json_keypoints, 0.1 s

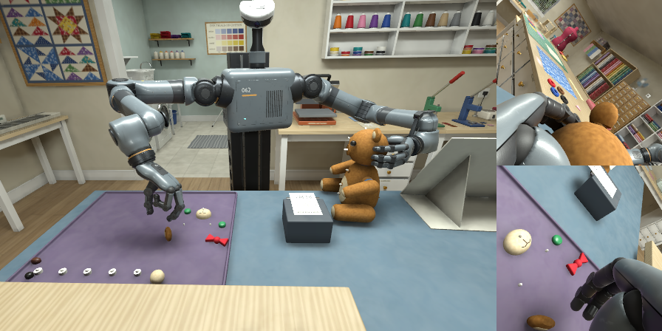R 499 -391 95, 18 -25 -95, 38 91 -17, 42, tips 17 15 123, 26 73 124, 6 73 124, -13 40 66. L 501 227 215, -38 -92 -1, -92 38 2, 96, tips 16 20 119, 28 -93 126, 6 -98 126, -17 -92 122. Base. Camera 1067 -293 469, -88 21 -42, 24 97 -2
{"right": {"points": [478.1, -360.7, 209.6, 487.5, -419.2, 100.7, 511.1, -362.5, 90.1], "thumb": [16.9, 14.6, 123.2], "index": [25.9, 73.2, 124.4], "middle": [5.6, 73.4, 124.1], "ring": [-13.1, 40.0, 66.3]}, "left": {"points": [547.2, 338.3, 216.8, 447.8, 249.5, 216.3, 555.0, 205.3, 214.1], "thumb": [16.4, 19.9, 119.1], "index": [27.8, -93.1, 125.8], "middle": [5.6, -98.2, 126.2], "ring": [-16.6, -92.1, 121.6]}, "base": [0.0, 0.0, 0.000]}

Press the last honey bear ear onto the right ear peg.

{"right": {"points": [489.4, -384.7, 209.4, 496.2, -425.4, 93.1, 503.8, -368.5, 87.9], "thumb": [16.9, 19.5, 123.3], "index": [26.0, 72.9, 124.8], "middle": [5.6, 72.2, 124.1], "ring": [-13.3, 39.9, 66.4]}, "left": {"points": [547.5, 338.3, 216.7, 453.7, 247.2, 216.0, 549.7, 207.6, 214.0], "thumb": [17.2, -15.6, 126.1], "index": [26.9, -64.6, 124.5], "middle": [4.6, -83.2, 126.1], "ring": [-19.6, -87.9, 121.7]}}
